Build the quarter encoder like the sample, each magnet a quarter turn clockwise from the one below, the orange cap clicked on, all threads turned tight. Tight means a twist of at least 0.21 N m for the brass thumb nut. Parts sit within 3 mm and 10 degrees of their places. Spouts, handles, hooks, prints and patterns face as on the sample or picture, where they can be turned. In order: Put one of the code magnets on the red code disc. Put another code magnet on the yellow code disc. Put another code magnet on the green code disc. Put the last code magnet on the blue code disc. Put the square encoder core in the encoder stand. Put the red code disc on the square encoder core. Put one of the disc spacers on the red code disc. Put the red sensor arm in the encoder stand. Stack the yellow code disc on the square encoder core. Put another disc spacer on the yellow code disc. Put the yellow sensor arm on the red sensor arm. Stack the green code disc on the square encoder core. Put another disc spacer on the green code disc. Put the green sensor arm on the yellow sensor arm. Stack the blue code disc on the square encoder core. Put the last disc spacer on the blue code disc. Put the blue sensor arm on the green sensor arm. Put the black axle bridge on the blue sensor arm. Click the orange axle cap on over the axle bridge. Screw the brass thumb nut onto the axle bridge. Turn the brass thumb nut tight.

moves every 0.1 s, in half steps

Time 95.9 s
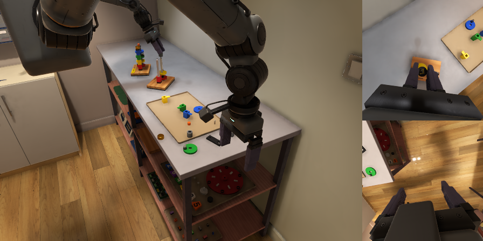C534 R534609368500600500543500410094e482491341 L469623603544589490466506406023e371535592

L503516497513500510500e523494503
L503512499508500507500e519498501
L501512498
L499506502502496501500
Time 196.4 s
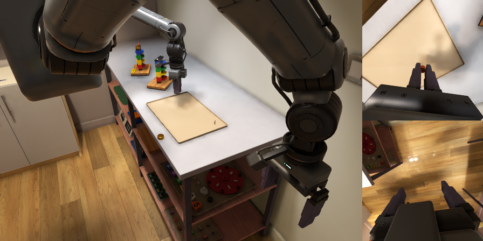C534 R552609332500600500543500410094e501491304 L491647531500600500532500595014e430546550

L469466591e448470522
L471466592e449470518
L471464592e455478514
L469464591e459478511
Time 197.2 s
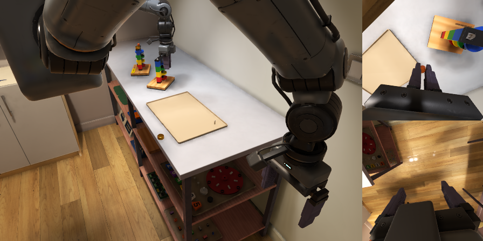C534 R552609332500600500543500410094e501491304 L478632572500600500532500595014e412536556

L469464591
L470464589
L471466592
L470468589e516478498
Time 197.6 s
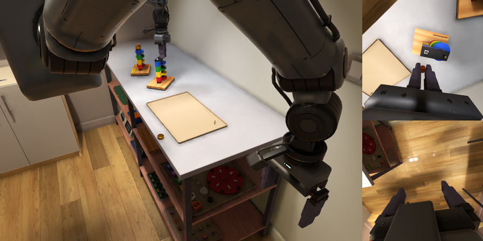C534 R552609332500600500543500410094e501491304 L471624592500600499532501595014e411534556

L472468584e525470497
L481482563
L489502539
L493510517
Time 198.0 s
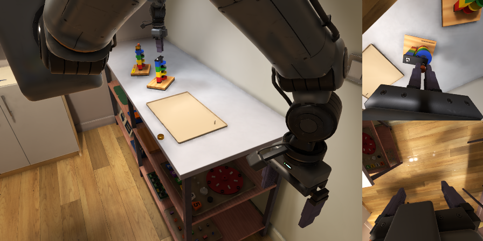C534 R552609332500600500543500410094e501491304 L467621604500600500532500595014e417531555

hold
hold
hold
hold
L502512501
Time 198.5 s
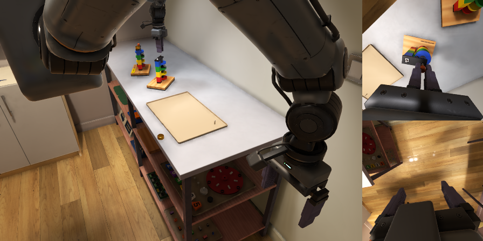C534 R552609332500600500543500410094e501491304 L467621605500600500532500595014e417531555

L502524501
L503522499501500498500
L500514500
L499510502
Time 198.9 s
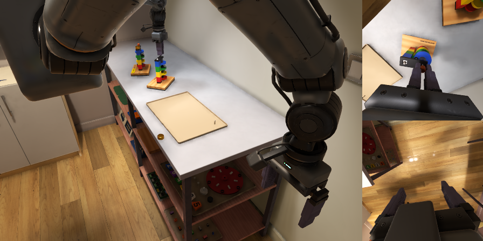C534 R552609332500600500543500410094e501491304 L467626605501600500532500595014e417533555

L500510500
hold
hold
L499500497
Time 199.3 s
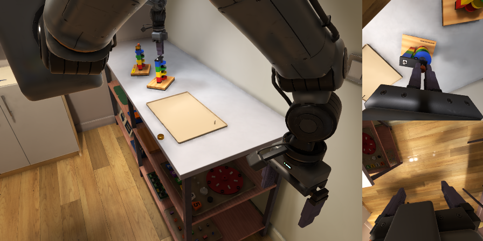C534 R552609332500600500543500410094e501491304 L467626605500600500532500595014e418533555

L499490497
L500482500
L501478503
L500486500
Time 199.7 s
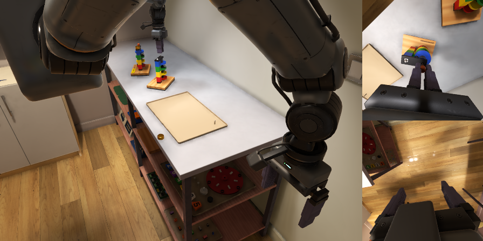C534 R552609332500600500543500410094e501491304 L467622605501600500532499595014e417532555

hold
hold
hold
L500512500499500502500
L500522500
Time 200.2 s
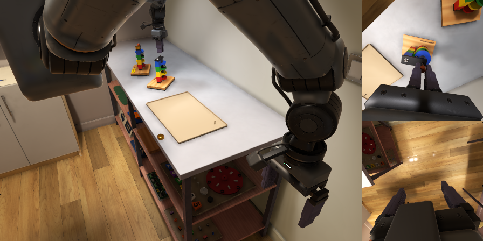C534 R552609332500600500543500410094e501491304 L467623605500600500532500595014e417532555

L500520500
L500512500502500501500
L500508500
L500508500
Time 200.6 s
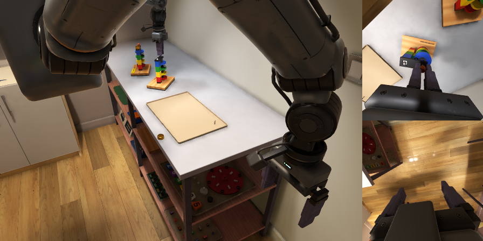C534 R552609332500600500543500410094e501491304 L467626605499600501532500595014e418533555

hold
L503506499
hold
hold
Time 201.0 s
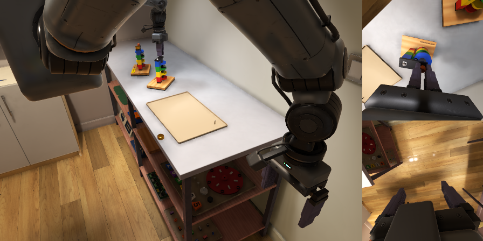C534 R552609332500600500543500410094e501491304 L467627605499600501532500595014e418534555

L503504499
L503508499
L503512499
L503516499
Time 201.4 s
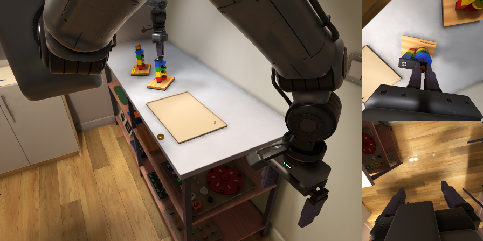C534 R552609332500600500544500410094e501491304 L467628605499600501532500595014e419534555

L503520499
L503522499
hold
hold
hold
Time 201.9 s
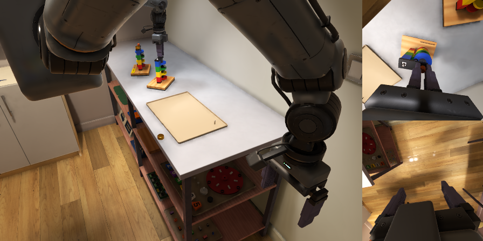C534 R552609332500600500543500410094e501491304 L467628605499600500532500595014e419535554

L503514499
L503508499
L503504499
L503500499
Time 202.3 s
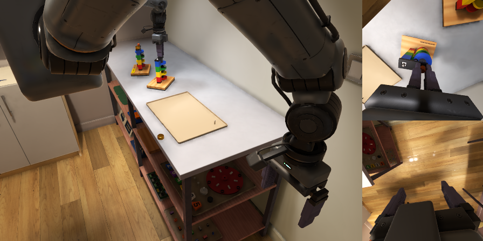C534 R552609332500600500543500410094e501491304 L467628605499600501532500595014e419535555

L503496499
hold
hold
hold
L500494500500500500510
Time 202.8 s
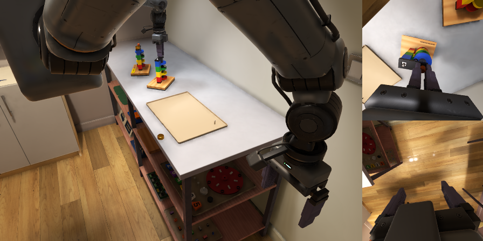C534 R552609332500600500543500410094e501491304 L467628605499600501532499595014e418535555

hold
hold
L500496500
hold
L500502500
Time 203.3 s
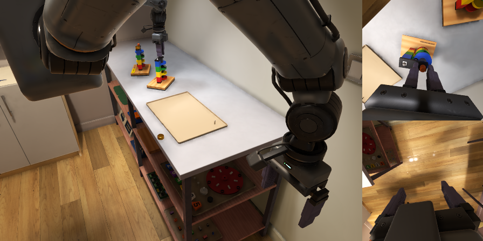C534 R552609332500600500543500410094e501491304 L467627605499600501532499595024e418534555

hold
hold
hold
L500482496
L500466485500500500517
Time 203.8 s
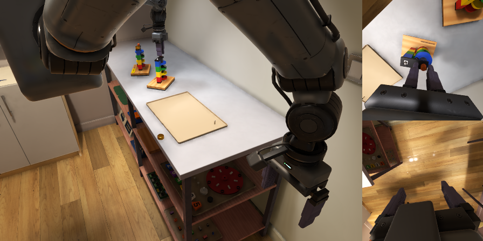C534 R552609332500600500543500410094e501491304 L467625604499600501532499595024e418534555

L501472455
L504492422498500499500
L505512403e448496507
L504524400e460500503
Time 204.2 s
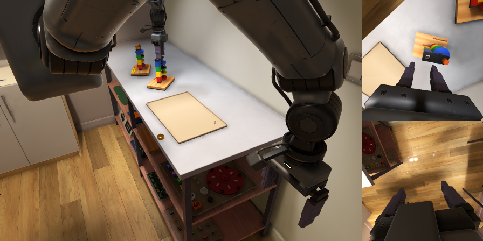C534 R552609332500600500543500410094e501491304 L468624586500600501532499595041e407531556

L505530398
L504530400
L504530400
L504530400
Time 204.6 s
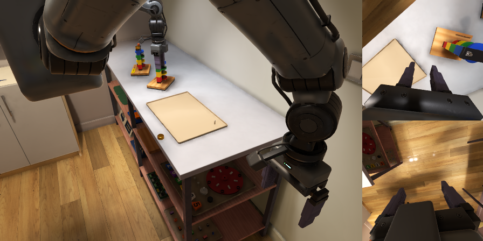C534 R552609332500600500543500410094e501491304 L469631564500600501532499595041e402533557

L504530400
L506530401e513508499
L506530401e522506498
L506530401e531510498
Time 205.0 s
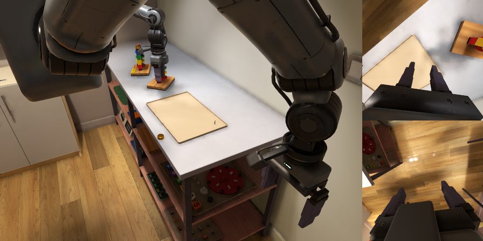C534 R552609332500600500543500410094e501491304 L470637542500600501532499595041e405536557

L504530400
L505530398
L505530398
L504530400
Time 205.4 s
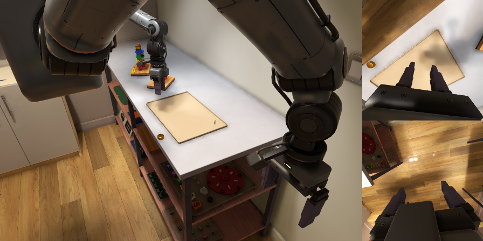C534 R552609332500600500543500410094e500491304 L471644519500600501532500595041e416540555

L504530400
L504530400e567526478
L504530400e572524473
L506530401
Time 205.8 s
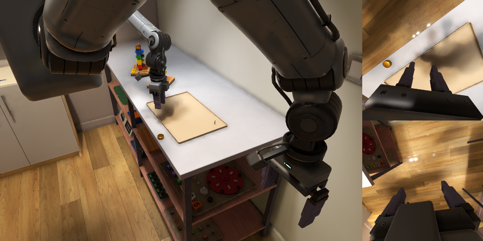C534 R552609332500600500543500410094e501491304 L472650500500600501532500595041e431546550

L504530400
L504530400
L505528403
L504526406499500497500e563536441
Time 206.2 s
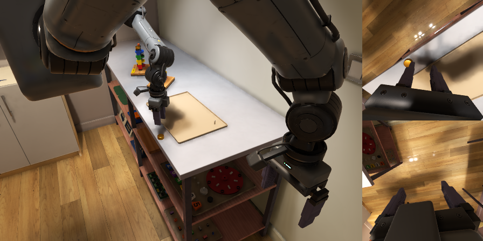C534 R552609332500600500543500410094e501491304 L473657475500600501532500595041e447556538

L504522426
L503516451
L501506477
hold
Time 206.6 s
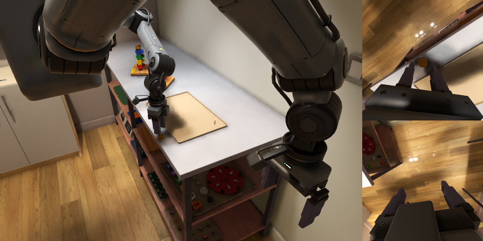C534 R552609332500600500543500410094e501491304 L474660465501600500532499595041e455561530

L500500500
hold
L500502500
L499510502499502502500
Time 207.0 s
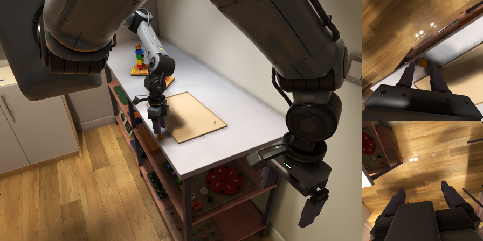C534 R552609332500600500543500410094e501491304 L474660465501600500532500595041e455561530

L499522502
L500534500
L500540500
L500534500
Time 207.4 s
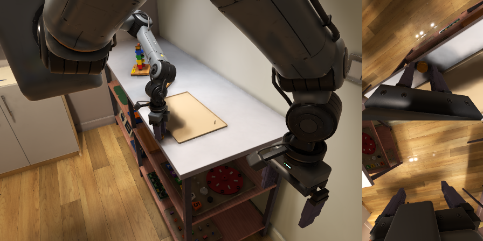C534 R552609332500600500543500410094e501491304 L474668466500600500533500594041e454565529

L500522500
L500510500
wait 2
L500500500500500500460
hold
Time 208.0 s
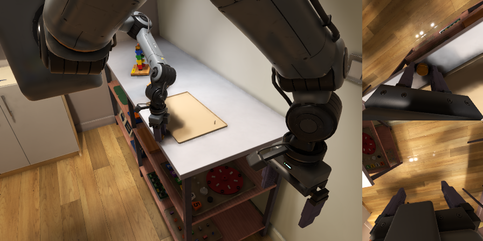C534 R552609332500600500543500410094e501491304 L474670466500600500533500594041e453567528

hold
hold
hold
hold
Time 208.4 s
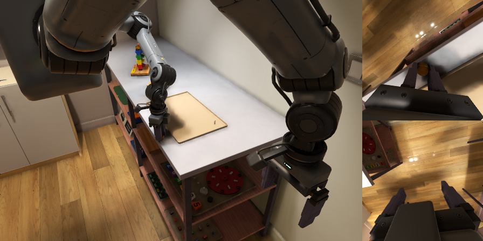C534 R552609332500600500543500410094e501491304 L474670466500600500533500594028e453567528

hold
hold
L500480500500496500500
L502458501500490500500e507476509
L505432509500484500500e507460516
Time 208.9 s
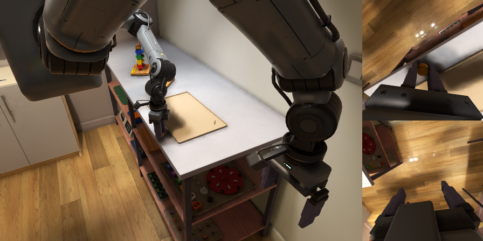C534 R552609332500600500543500410094e501491304 L474666466500600500530500596028e454564529

L508412516499480502500e498450525
L515406526500478500500e502428527
L519408534500476500500e504414523
L523414544501476503500e496410524
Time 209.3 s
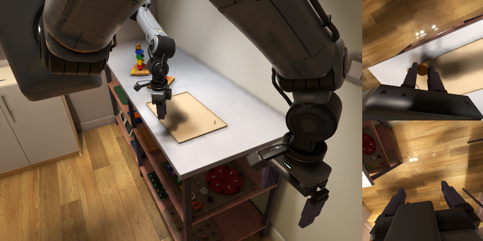C534 R552609332500600500543500410094e501491304 L477643472500600500511500599028e454549535

L530420553499476502500e482414527
L534426559500478500500e471432529
Re500500500 L536432565500478500500e468434526
L538436565500478500500e468434521
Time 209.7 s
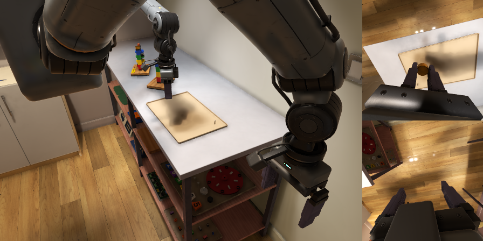C534 R552609332500600500543500410094e501491304 L485627486500600500493500600028e448532541

L538438565500478500500e470446516
L527452550500484500500e477464510
L519468532500490500500e484470507
L508486516e496480498
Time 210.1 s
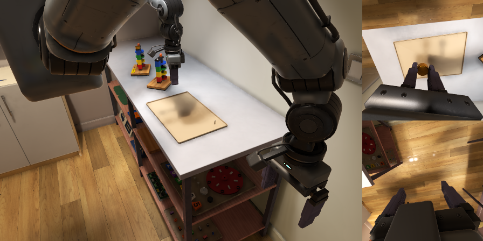C534 R552609332500600500543500410094e501491304 L490618496500600499482501598028e443523544

Le501492498
hold
hold
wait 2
B500503500
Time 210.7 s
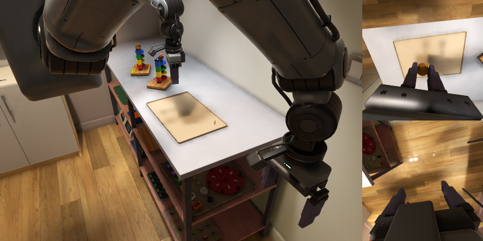C534 R552609332500600500543500410094e501491304 L491618496500600500482500598028e443522544

B501509500
B503518500
B505528500
B507537500
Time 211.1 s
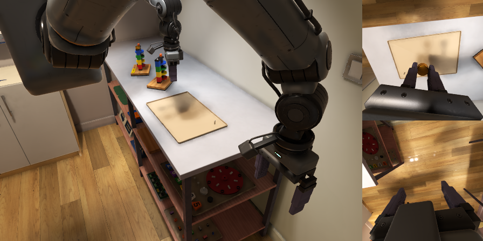C534 R549609341500600500543500410094e498491312 L488618505500600500482500598028e441522551

B508545500
B508551500
B509557500
B510561500
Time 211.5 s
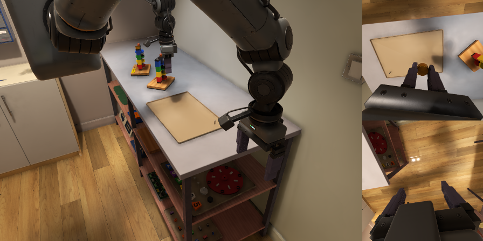C534 R544609360500600500543500410094e492491333 L482618525500600500482500598028e434522573

B511564500
B511565500
B511565500
B511565500
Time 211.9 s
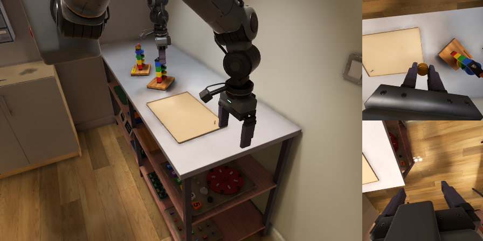C534 R534609392500600500543500410094e484491362 L473618557500600500482500598028e426522601

B511562500
B510558500
B509553500
B508547500
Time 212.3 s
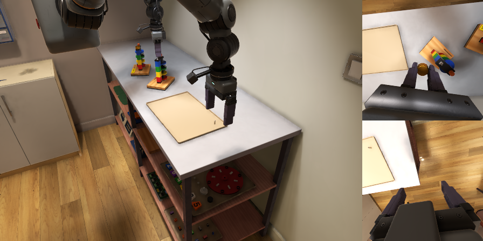C534 R527609417500600500543500410094e477491387 L466618582500600500482500598028e419522627

B507539500
B505531500
B503522500
B502513500
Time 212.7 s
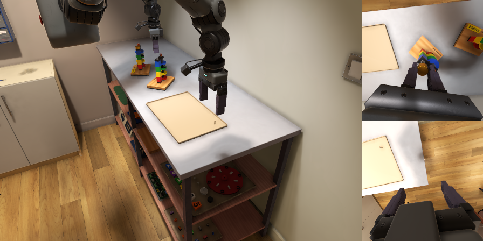C534 R524609430500600500543500410094e472491402 L462618594500600500482500598028e414522641

hold
hold
hold
hold
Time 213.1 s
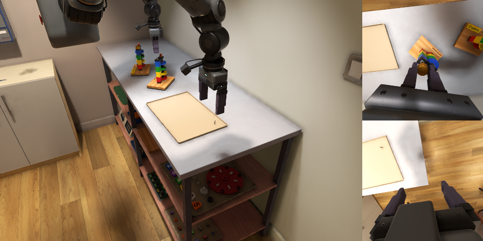C534 R524609430500600500543500410094e472491403 L462618594500600500482500598028e414522642

hold
hold
L502514501
L503528499
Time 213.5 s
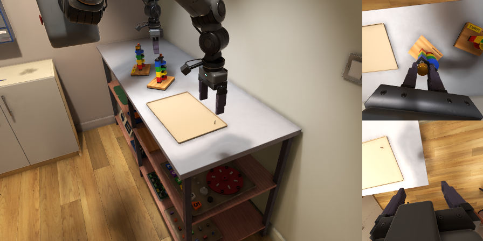C534 R524609430500600500543500410094e472491403 L462620594500600500482500598028e415522642

L503534497
L503532499
L500524500
L500514500
